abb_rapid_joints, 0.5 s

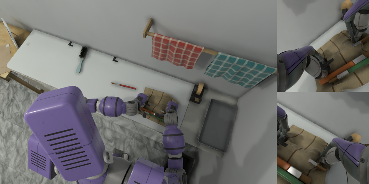R joints 26 26 -22 105 16 -65 31, 474 -161 811, 0 14 -99, 100 -1 0, 0, tips 15 45 124, 23 52 126, 4 46 124, -13 46 121. L joints 61 24 -78 102 10 -77 74, 453 5 818, 1 1 -100, -100 7 0, 20, tips 15 -29 124, 21 -64 125, 4 -65 126, -12 -65 121. Torso joints 484. Base. Camera 144 -190 1965, 30 21 -93, 39 -92 -8
T_ROB_R: MoveAbsJ [26.1,25.9,-22.2,105.0,15.7,-64.8,31.4], vmax, fine, tool0;
T_ROB_R: g_MoveTo 0.0;
T_ROB_R: Set_thumb [15.3,44.9,124.2];
T_ROB_R: Set_index [22.7,51.7,126.0];
T_ROB_R: Set_middle [4.3,45.8,123.7];
T_ROB_R: Set_ring [-12.7,46.2,121.3];
T_ROB_L: MoveAbsJ [60.6,24.3,-77.9,102.0,10.0,-77.1,73.6], vmax, fine, tool0;
T_ROB_L: g_MoveTo 20.5;
T_ROB_L: Set_thumb [15.0,-29.0,124.4];
T_ROB_L: Set_index [21.0,-64.4,125.3];
T_ROB_L: Set_middle [4.4,-64.6,125.6];
T_ROB_L: Set_ring [-12.5,-64.7,121.3];
Set_torso [484.5];
Set_base [0.0,0.0,0.0];

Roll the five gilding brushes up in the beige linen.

T_ROB_R: MoveAbsJ [26.0,25.8,-22.3,104.6,15.8,-64.4,31.3], vmax, fine, tool0;
T_ROB_R: Set_thumb [16.9,58.4,119.3];
T_ROB_R: Set_index [20.5,41.0,121.8];
T_ROB_R: Set_middle [4.4,44.7,123.5];
T_ROB_R: Set_ring [-12.8,46.5,121.5];
T_ROB_L: MoveAbsJ [60.7,24.3,-77.9,102.0,10.0,-77.2,73.6], vmax, fine, tool0;
T_ROB_L: g_MoveTo 9.5;
T_ROB_L: Set_thumb [15.0,-34.0,124.4];
T_ROB_L: Set_index [21.0,-59.4,125.3];
T_ROB_L: Set_middle [4.4,-58.6,125.6];
T_ROB_L: Set_ring [-12.5,-59.8,121.4];
